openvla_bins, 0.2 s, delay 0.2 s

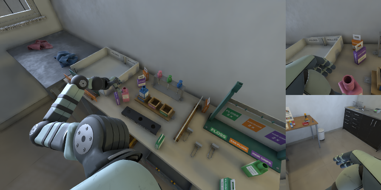R 551 256 35, 68 38 63, -6 89 -46, 81, tips 13 -10 103, 18 89 104, 3 90 105, -11 90 102. L -138 -50 781, 52 47 71, 17 76 -63, 63, tips 13 -2 105, 18 -77 105, 3 -78 105, -11 -78 102. Base. Head 58 50. Camera 1515, 0 -64 -77

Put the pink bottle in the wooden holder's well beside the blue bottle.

128 128 128 128 128 128 255 128 128 128 128 128 128 128 128 128 128 128 128 137 135 139 128 128 128 175 128 128 128 128 129 128 128 130 128 128 129 128 128 128 128 128 128
